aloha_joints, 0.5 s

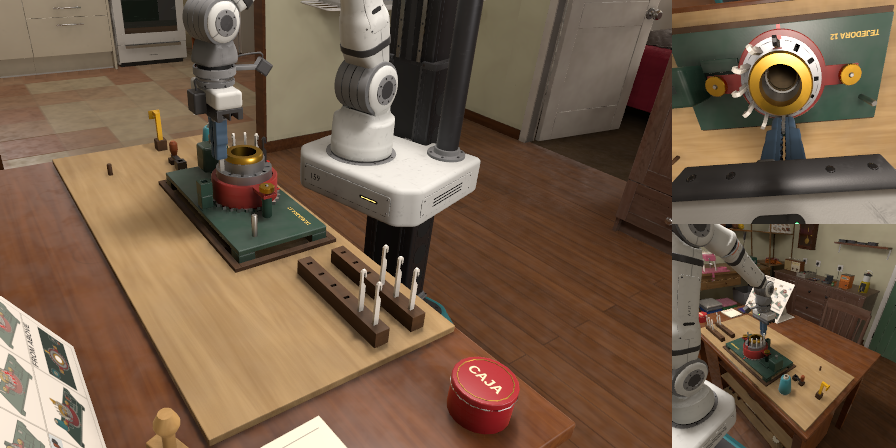R joints 1 9 122 0 49 -166, 466 -9 143, 0 0 -100, 26 97 0, 3. Torso joints 384. Camera 1035 734 527, -67 -55 -49, -65 75 5
[0.022, 0.165, 2.127, -0.003, 0.852, -2.899, 0.03, 0.384]

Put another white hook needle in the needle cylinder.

[0.022, 0.165, 2.127, -0.003, 0.850, -2.899, 0.12, 0.384]
